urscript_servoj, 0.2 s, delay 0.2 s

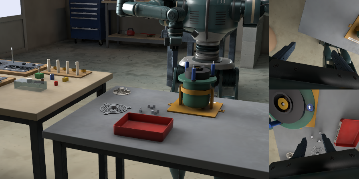R joints 96 30 -96 95 -85 87 -38, 476 -110 227, 0 0 -100, 98 20 0, 46. L joints 18 110 -7 128 112 -87 33, 299 373 309, 0 0 -100, 0 -100 0, 110. Torso joints 426. Base. Camera 2080 114 599, -93 -23 -29, -24 97 0
servoj([1.6770, 0.5316, -1.6683, 1.6518, -1.4817, 1.5249, -0.6603]) # right
rq_move(149) # right
servoj([0.3120, 1.9212, -0.1304, 2.2375, 1.9521, -1.5160, 0.5804]) # left
rq_move(0) # left
set_torso([0.426])
set_base([0.000, 0.000, 0.0000])

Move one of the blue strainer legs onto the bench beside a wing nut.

servoj([1.6789, 0.3049, -1.6414, 1.5370, -1.4644, 1.5407, -0.5471]) # right
servoj([0.3110, 1.9216, -0.1281, 2.2370, 1.9532, -1.5165, 0.5807]) # left
set_base([0.000, 0.000, -0.0002])
